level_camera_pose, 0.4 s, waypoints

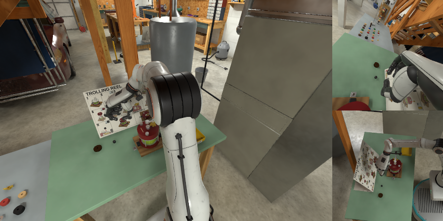R -252 542 577, -4 100 -2, -99 -5 -11, 9, tips 25 45 154, 25 88 157, 9 62 105, -14 57 93, -30 56 85. Base. Camera 722, 0 63 77, 100 0 0
R437636394496600498401495489009t500500500i500500500m500500500r500500500l500500500 B500500500

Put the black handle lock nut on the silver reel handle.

R418667392496600499401496484009t500499500m500500501
